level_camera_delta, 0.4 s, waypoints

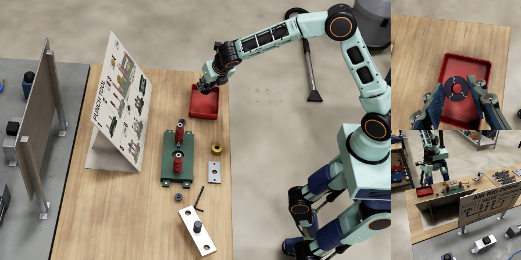R 156 1391 1353, -17 91 39, 92 0 40, 39. Base. Camera 2410, 6 77 63, 100 -8 0

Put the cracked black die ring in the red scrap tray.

R499528500500497501490 B500500500
